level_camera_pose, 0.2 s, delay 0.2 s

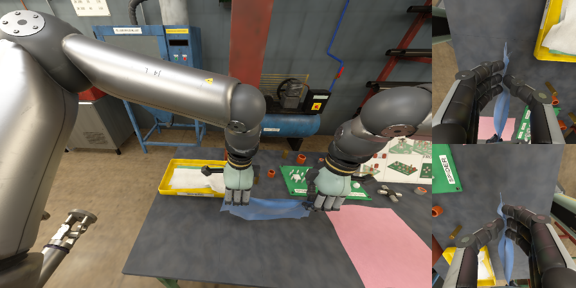R 289 400 238, 0 100 0, -7 0 -100, 0, tips 0 -8 143, 23 6 146, 0 10 146, -23 8 146. L 59 398 255, 1 100 -1, 7 0 100, 0, tips 0 7 143, 23 -8 147, 0 -10 146, -23 -8 146. Base. Head 6 37. Camera 560, 0 61 79, 100 0 0
R572600310500600500493500400000t500500500i500500500m500500500r500500500 L515600314501600499507500600000t500500500i500500500m500500500r500500500 B500500500 E500500

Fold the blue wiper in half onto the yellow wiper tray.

R555599313500600500493500400000t500507496i500499501m500492497 L498599317501600499507501600000t500494497m500507497
